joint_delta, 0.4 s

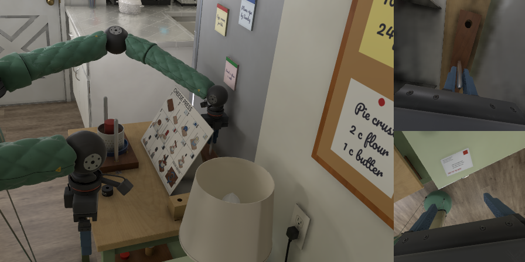R joints 21 115 -12 124 115 -85 26, 497 -549 303, 0 0 -100, 0 -100 0, 110. L joints 106 28 -119 73 -70 74 -42, 956 194 93, 0 1 -100, 99 16 0, 16. Torso joints 590. Base. Camera 564 -1275 968, 19 86 -48, 98 -17 9

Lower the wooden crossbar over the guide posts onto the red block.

L504502502501501504500485 B500500500
